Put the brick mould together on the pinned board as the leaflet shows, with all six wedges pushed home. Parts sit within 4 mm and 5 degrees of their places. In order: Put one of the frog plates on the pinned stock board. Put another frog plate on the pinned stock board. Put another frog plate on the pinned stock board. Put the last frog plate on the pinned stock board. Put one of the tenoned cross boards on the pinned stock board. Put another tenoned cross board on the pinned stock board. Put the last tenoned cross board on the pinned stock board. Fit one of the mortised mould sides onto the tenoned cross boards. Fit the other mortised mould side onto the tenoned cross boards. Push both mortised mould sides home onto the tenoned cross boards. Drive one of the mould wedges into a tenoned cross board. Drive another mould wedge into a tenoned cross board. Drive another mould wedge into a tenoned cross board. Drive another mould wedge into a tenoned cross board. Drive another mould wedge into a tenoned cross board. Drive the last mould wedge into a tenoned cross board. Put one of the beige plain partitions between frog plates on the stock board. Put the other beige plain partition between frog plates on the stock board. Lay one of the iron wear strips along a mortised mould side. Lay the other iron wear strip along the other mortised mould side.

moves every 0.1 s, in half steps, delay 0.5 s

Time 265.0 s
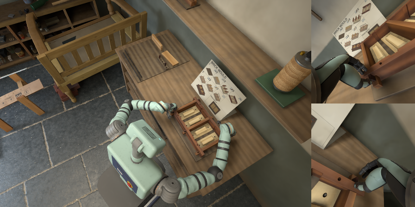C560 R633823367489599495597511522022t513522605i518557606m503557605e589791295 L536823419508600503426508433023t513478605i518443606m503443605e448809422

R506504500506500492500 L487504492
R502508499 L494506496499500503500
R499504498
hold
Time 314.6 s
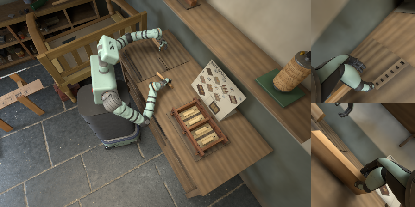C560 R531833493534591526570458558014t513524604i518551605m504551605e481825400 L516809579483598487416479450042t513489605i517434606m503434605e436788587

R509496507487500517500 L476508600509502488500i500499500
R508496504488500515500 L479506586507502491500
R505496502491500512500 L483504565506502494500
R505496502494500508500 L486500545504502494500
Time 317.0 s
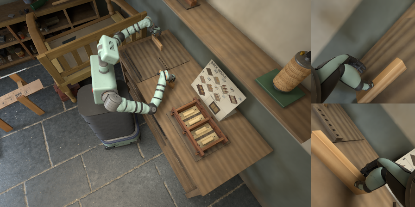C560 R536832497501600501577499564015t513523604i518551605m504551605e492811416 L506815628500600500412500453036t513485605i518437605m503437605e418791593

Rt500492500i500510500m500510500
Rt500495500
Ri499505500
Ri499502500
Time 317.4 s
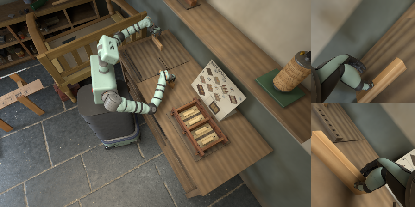C560 R536832497501600501577499564020t513521605i519554605m504554606e492811416 L506815628500600500412500453036t513485605i518437605m503437605e418791593

hold
hold
hold
hold
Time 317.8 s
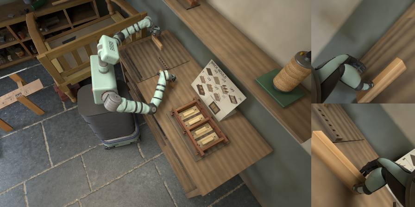C560 R536832497501600501577499564035t513515605i518563605m504563606e492811416 L506815628500600500412500453036t513485605i518437605m503437605e418791593

hold
R496494499 L497498497
R484484514 L497506497
R473474531500502500500 L497516499
R467470539 L497522499
R465468538500502500500 L499522496
R470472530500502500500 L499518496
R478478523 L499512496
R487486511
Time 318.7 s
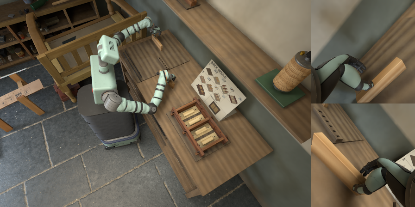C560 R534831500501600501577499563036t513515605i518563605m504564606e492810419 L505816628500600500412500453036t513485605i518437605m503437605e418792593

hold
hold
hold
hold
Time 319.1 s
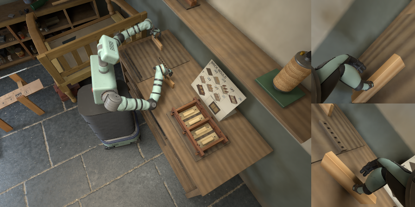C560 R527825508501600500578499562036t513515605i518563605m504564606e492808426 L505821628500600500412500453036t513485605i518437605m503437605e418794592

R499516498500502500500 L497514497
R501534496 L495532498
R499536496 L497536497
R499526498 L499528496
R499514498 L497514497
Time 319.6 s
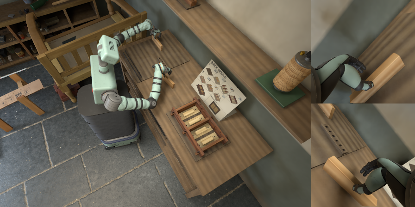C560 R526824509501600500578499562036t513515605i518563605m504564606e492808427 L506822628500600500412500453036t513485605i518437605m503437605e417794592

L497500499
R497496497
hold
Rt500503500i500497500m500497500 Lt500497500i500502500m500502500
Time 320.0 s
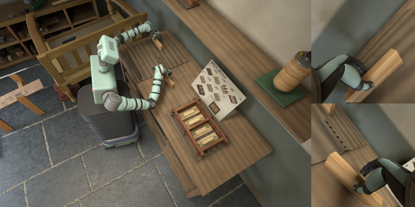C560 R527831509500600500579500562036t513515605i518563605m504564606e490811425 L505829628500600500412500453036t513485605i518437605m503437605e417798591

Rt500506500i500495500m500494500 Lt500494500i500505500m500505500
Ri500495500
Rt500505500i500495500m500494500 Lt500495500i500504500m500505500
Rt500504500i500495500m500494500 Lt500495500i500504500m500505500
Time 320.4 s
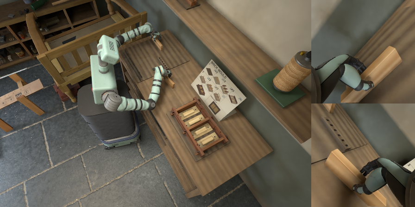C560 R527832509500600500579499562036t513515605i518563605m504564606e490811425 L505830628500600500412500453036t513485605i518437605m503437605e417798591

Rt499504500i500495500m500494500 Lt500495500i500504500m500505500
Rt499504500i500495500m500494500 Lt500495500i500504500m500505500
Rt500504500i500495500m500499500 Lt500495500i500504500m500505500
Rt500499500i500495500 Lt500500499i500504500m500499500
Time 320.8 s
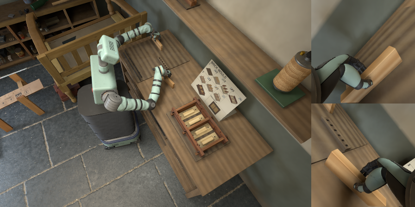C560 R527832509500600500579499562025t513521605i518558605m504558606e490811425 L505830628500600500412500453026t513480605i518441605m503441605e417798591

Rt500504499i500498499m500497499 Lt500500499i500503500m500499500
Rt500508497i500496498m500495498 Lt500493498i500502499m500502499
Rt501513497i500495498m500495498 Lt501488498i500503499m500504499
Lt501486497i500504498m500505499
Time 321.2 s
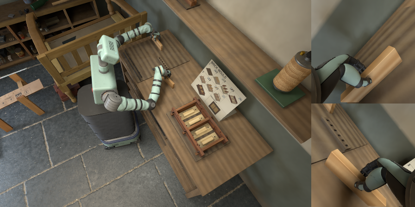C560 R527832509500600500579499562017t513523605i518553606m504553606e490811425 L505830628500600500412500453018t513476605i518445605m503446605e417798591

Rt501511497 Lt501489497i500506498
hold
Rm500495498 Lm500505498
hold
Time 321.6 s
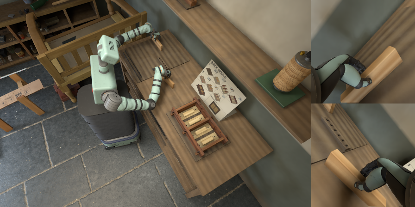C560 R527832509500600500579500562016t513524604i518552605m504552606e490811425 L505830628500600500412500453016t513475605i518446605m503446605e417798591

R499494496 L497490497
R499480496 L497462497
R497462499 L499428496
R497446499 L499396490502504499500
R497436497e521460505 L500386477502508499500e519460506
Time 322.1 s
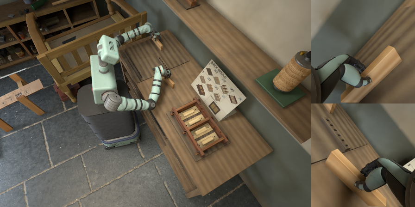C560 R527832509500600500579499562015t513524604i518552605m503553606e490811425 L505830628500600500412500453016t513474605i518446605m503446606e417798591

R497428497e524452507 L508418438500522500500
R498426494e519458510 L517458398498538501500
R500430483500494500500 L519482381500546500500
R506438468500484500500e522466477 L519492374499548498500
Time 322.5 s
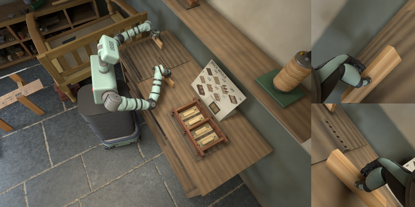C560 R527827509500600500579499562015t513524604i518553605m503553606e491809426 L505820628500600500412500453016t513474605i518446605m503446605e417792593

R509458448500474500500e521480452 L521496372498548501500
R512478432500466500500 L522496371498546501500
R515492427501464502500 L522496369498548501500
R516496424501462502500t500509498i499494498 L521496372498548501500
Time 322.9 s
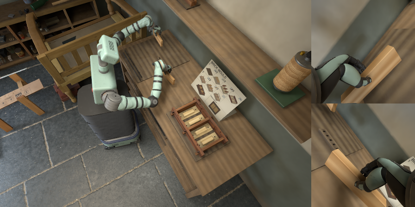C560 R527813508500600500578499562015t513524604i518553605m503553606e496800427 L508806612500600501404500472016t513474605i518446605m503446605e419790593

R514498425500462500500 L519498374499548498500e553518471
R513498428500462500500 L521498372499548498500e559520464
R515498427498464501500 L521496372498548501500e566514460
R515498427498464501500 L521496374498548501500e569510455
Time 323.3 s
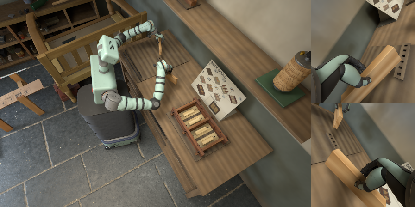C560 R529806497501600500563499577015t513524604i518553605m503553606e499799414 L513806585500600501400500507016t513474605i518446605m503446605e425793590

R515496427500462500500 L521496374498548501500e569508448
R515496427500462500500 L519496374500546500500e570506441
R513496430498464501500 L519496374499546498500
R512496432498466501500 L519494374497548499500
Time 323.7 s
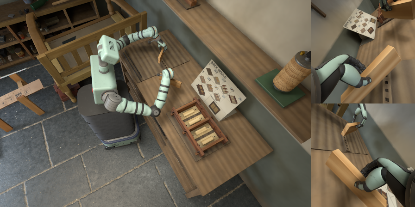C560 R533806481500600501539499592016t513524605i517552605m503552606e498801401 L518806558500600501409500542016t513474605i518446605m503446605e437796584

R510496439500470500500 L520494376498546501500
R509496448500474500500 L519496381500544500500
R508496457498478501500e502492495 L515496393499540498500e553492416
R506494462498480501500t499510497 L512496407499536498500
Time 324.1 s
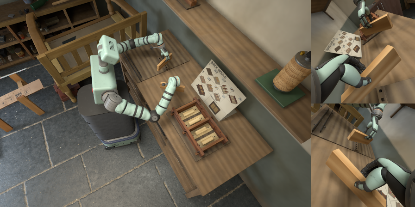C560 R537806465500600501511499599016t513524605i517552605m503552606e497800392 L523806530500600500430500571016t513474605i518446605m503446605e452797572

R503496471500484500500 L509496429499528498500
R501496478500488500500 L506496451499518498500
R498496488 L500496475500510500500t499490497
R497494499
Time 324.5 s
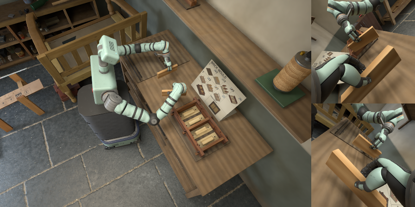C560 R540806452500600501489499599016t513524605i517552605m503552606e497797388 L528806504499600500459500591016t513474605i518446605m503446605e466794555

L497496503
L497496503497498499500
hold
hold
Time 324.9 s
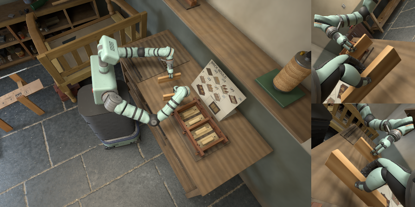C560 R541806446499600501478499597016t512524604i517552605m503552606e497796386 L531806489500600500477500597016t513474605i518446605m503446605e471792545

hold
hold
R496496501 L498496505
hold
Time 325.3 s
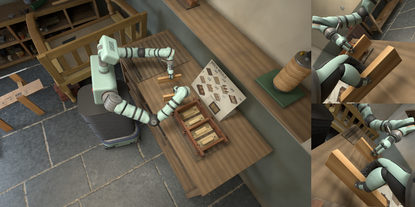C560 R541806446499600500478499598016t512524604i517552605m503552606e497796386 L531806489500600499477501597016t513475605i518446605m503446605e470792545

L497496503
hold
R496494501 L496496501
hold
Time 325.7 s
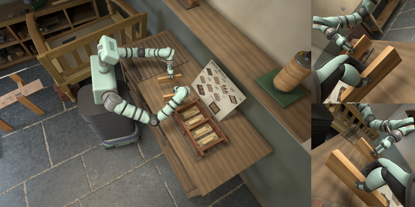C560 R541806446499600500478499598016t512524604i517552605m503552606e497796386 L531806489500600499477501597016t513475605i518446605m503446605e470792545

R496496501 B500497501
B501490503
B502482506
Lt501490498m501505498 B503473508
B504465510
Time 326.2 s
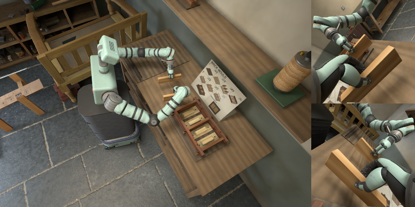C560 R541806446499600500478499598016t512524604i517552605m503552606e497796386 L531806490500600499477501597016t513475605i518446605m503446605e470792546

B505458513
B506452515
B506447516
B507442517
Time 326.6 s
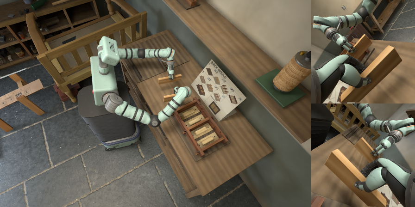C560 R543806442499600500476500597016t512524604i517552605m503552606e501796381 L532806486500600499475501597016t513475605i518446605m503446605e471792540

B508437519
B508434520
B508433520
B508432521
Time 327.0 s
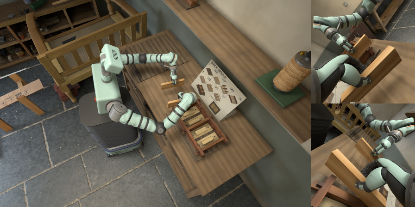C560 R551806429499600500472500596016t512524604i517552605m503552606e511796366 L539806472500600499471501596016t513475605i518447605m504446605e475792524

B508431521
B509432521
B508435520
B507438519
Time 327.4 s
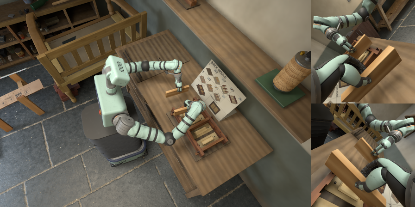C560 R563806411499600500466499594016t512524604i517552605m503552606e527796346 L548806453500600499465501594016t513475605i518447605m504446605e481792501

B507442517
B507447516
B506452514
B505458512
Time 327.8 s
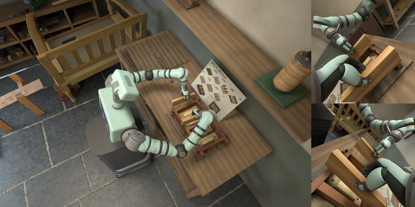C560 R577806393499600500460499592016t512524604i517552605m503552606e545796327 L559806434500600500459500591016t513475605i518447605m504446605e489792479

B504466510
B503474508
B502482506
B501490504
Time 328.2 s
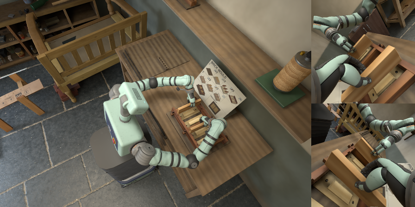C560 R589806380499600500456499590016t512524604i517552605m503552606e560796312 L569806420500600499455501589016t513475605i518447605m504446605e497792461

hold
hold
hold
hold
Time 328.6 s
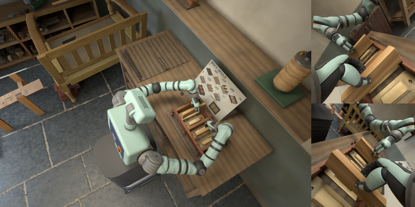C560 R595806374499600500454499589016t512524604i517552605m503552606e568796305 L574806413500600500453500588016t513475605i518447605m504446605e501792452

hold
R494502496501498497500 L497504497504500499500
R490508497501496496500 L495510498507502495500
R493504498 L495504498
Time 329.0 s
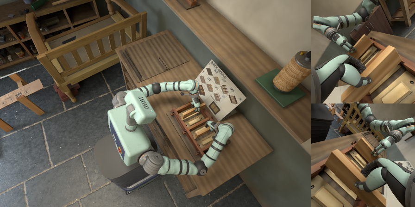C560 R595806374499600500453500588016t512524604i517552605m503552606e569796304 L574806414500600499452501588016t513475605i518447605m504446605e501792452

R496498499 L496498499
R496496499499500498500
Lt502490497i499505499
hold
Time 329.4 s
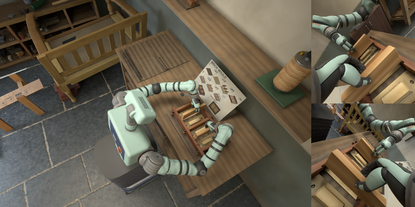C560 R594807373501600501452500588016t512524604i517552605m503552606e568797304 L574808413501600502453499588016t513475605i518447605m504446605e501793451

hold
R499502498 L497502499502500499500
R499506496502500499500 L497506499
R497508497 L497508499
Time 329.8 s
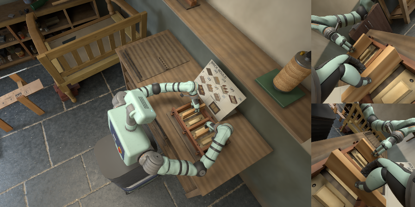C560 R594808373502600500452501588016t512524604i517552605m503552606e568797303 L574808413502600502453499588016t513475605i518447605m504446605e501793451

R497508499 L496508499t499490497i500506498
R496504499 L496504499
R493502498 L493502498501500502500
R496504499499500503500 L493506498499500503500
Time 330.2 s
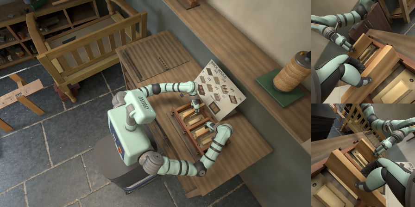C560 R594809373502600501452500588016t512524604i517552605m503552606e567798303 L574809413502600503453498588016t515474605i517446605m504447605e501794451

R498506501497500503500 L497510499497500503500
R498504501 L498508501
hold
hold
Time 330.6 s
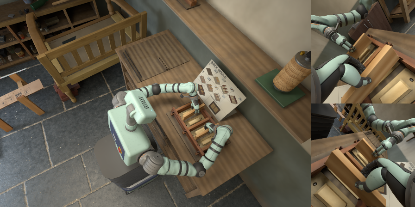C560 R594811373502600501452500588016t512524604i517552605m503552606e567800302 L574811413502600503453498588016t513475605i517446605m504447605e500795451

hold
hold
L496496501500504500500
L496490499502506499500
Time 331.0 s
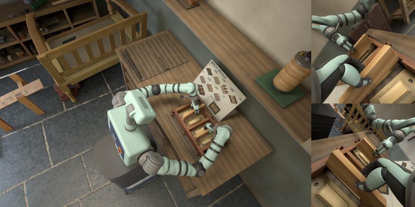C560 R594813372500600500452500588016t512524604i517552605m503552606e567800303 L574812412500600502453499588015t513475605i517447605m504447605e501795451

L496486499501510497500
L493484498501512496500
L494490500499508498500
hold
R498496501
hold
